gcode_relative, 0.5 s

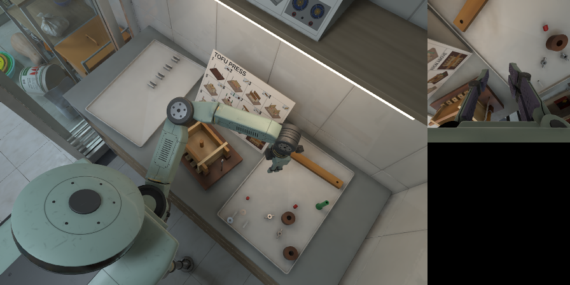R 656 -225 174, 0 1 -100, -67 -74 0, 40. Base. Camera 234 -267 1212, 31 24 -92, 63 -77 1

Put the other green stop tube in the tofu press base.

G91 G1 X18.1 Y-131.6 Z-14.8
